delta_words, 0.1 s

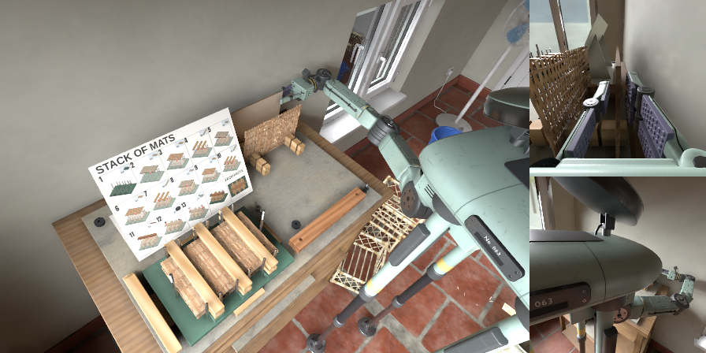R 142 741 1045, -75 0 -66, -66 0 75, 21. Base. Camera 891, 8 76 65, 99 -11 0

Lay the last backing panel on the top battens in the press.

R down 1 near 1 close 21 B500500500
